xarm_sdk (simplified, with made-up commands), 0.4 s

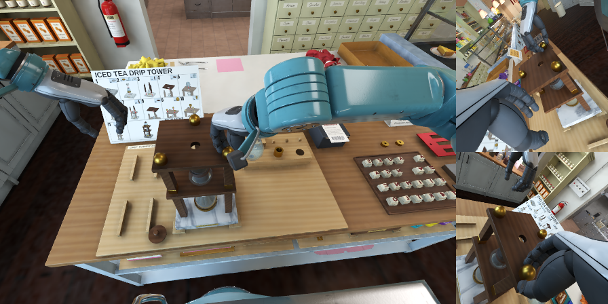R 387 -36 1106, 2 0 -100, 86 51 2, 26, tips 15 26 124, 24 66 126, 7 66 126. L 466 231 1123, 0 0 -100, -26 97 0, 36, tips 16 -21 124, 24 -72 125, 6 -72 125. Base. Camera 118 -8 1439, 63 -6 -78, -10 -100 0
right.set_servo_cartesian([387.1, -36.3, 1105.7, 179.1, 0.3, 120.9])
right.set_gripper_position(227)
right.move_thumb(14.7, 25.7, 124.1)
right.move_index(24.1, 66.3, 125.8)
right.move_middle(6.8, 66.4, 126.0)
left.set_servo_cartesian([465.7, 230.6, 1122.7, 179.8, 0.0, -165.2])
left.set_gripper_position(316)
left.move_thumb(15.7, -21.3, 124.2)
left.move_index(24.3, -72.2, 124.9)
left.move_middle(6.2, -71.8, 125.3)
base.move(0.0, 0.0, 0.0)

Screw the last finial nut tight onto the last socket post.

right.set_servo_cartesian([387.8, -36.2, 1106.2, 178.9, -0.1, 167.6])
right.set_gripper_position(288)
right.move_thumb(14.8, 22.5, 124.1)
right.move_index(23.1, 71.2, 125.2)
right.move_middle(6.8, 71.4, 125.5)
left.set_servo_cartesian([465.6, 231.2, 1122.6, 179.8, 0.0, -165.2])
left.set_gripper_position(315)
left.move_thumb(16.4, -20.8, 124.2)
left.move_middle(6.0, -71.7, 125.5)
